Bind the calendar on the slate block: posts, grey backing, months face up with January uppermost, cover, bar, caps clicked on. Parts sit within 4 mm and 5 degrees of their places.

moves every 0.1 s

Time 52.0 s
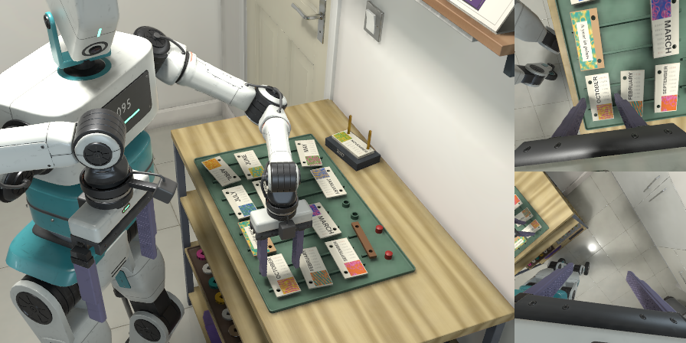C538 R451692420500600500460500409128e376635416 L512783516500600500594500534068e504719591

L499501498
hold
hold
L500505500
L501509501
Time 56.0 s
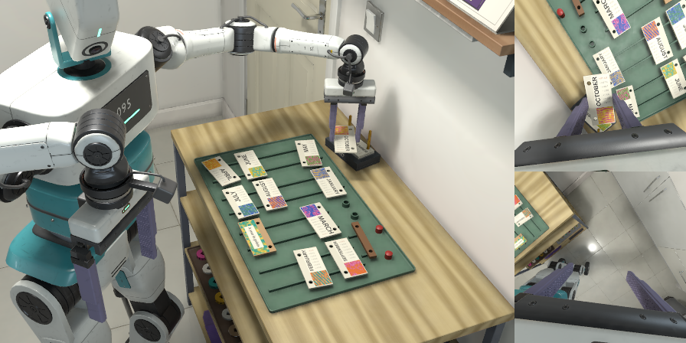C538 R450692420500600500460500409128e376635416 L559763622500600500400500496057e488699643

L522499547500463500500
L518501539501470500500
L513503526502480499500
L508504514502488499500
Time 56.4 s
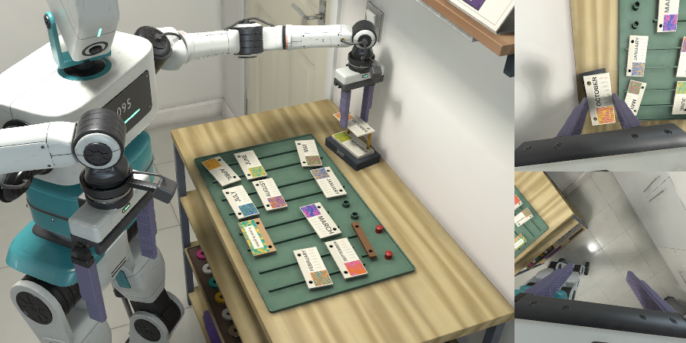C538 R451692420500600500460500409128e376635416 L567763639500600500413499451057e492699639

L504502506
L502501501500499500500
hold
L500500499
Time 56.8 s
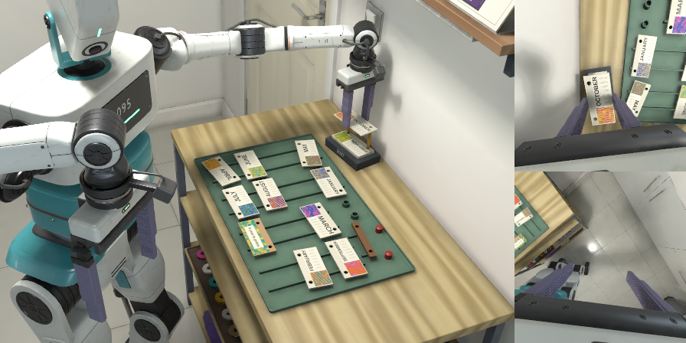C538 R451692420500600500460500409128e376635416 L568764641500600500415500447057e493699637

hold
hold
L500504500
L500508500
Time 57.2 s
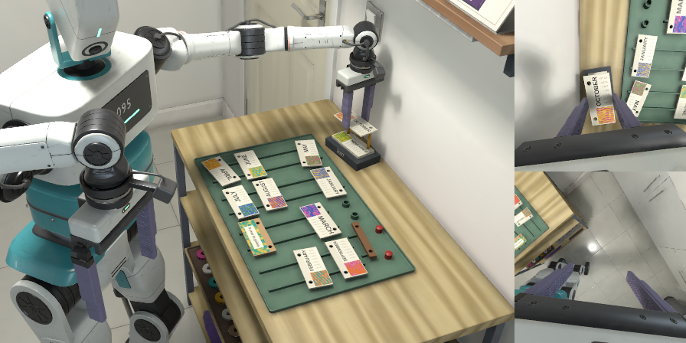C538 R451692420500600500460500409128e376635416 L568765641500600500415500447057e493700637

L500512499
L500515500
L500523500
L500529500
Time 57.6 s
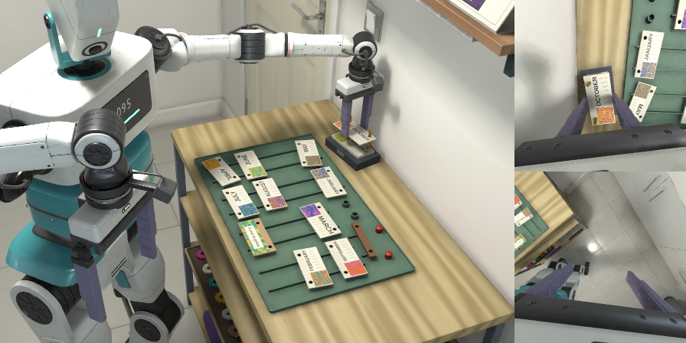C538 R450692420500600500460500409128e376635416 L568774641500600500415500447057e493702636

L500526500
L500519500
L500511500
L500504500500500500511
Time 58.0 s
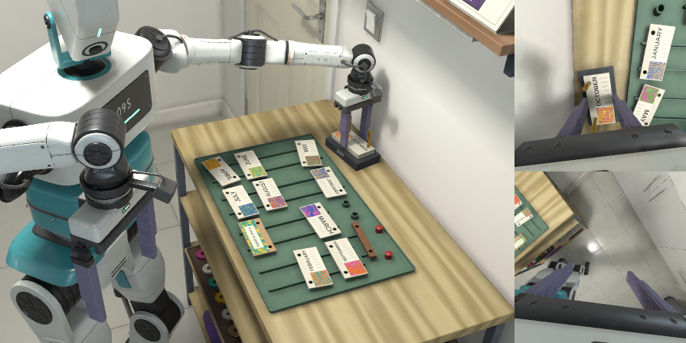C538 R451692420500600500460500409128e376635416 L568781641500600500415500447057e494705634

L500501500
hold
hold
hold
hold
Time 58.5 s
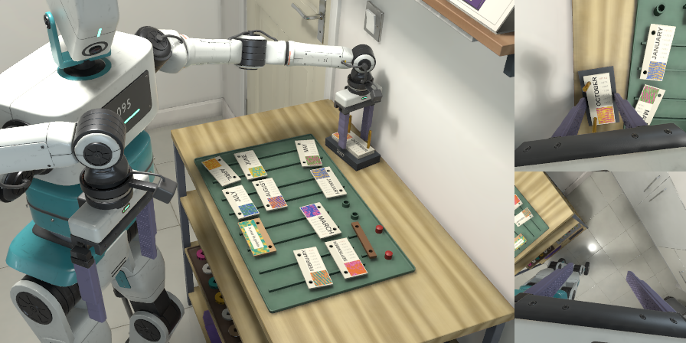C538 R451692420500600500460500409128e376635416 L568781641500600500415500447068e494705634

L500493500
L500484500
L500471500
L500464499
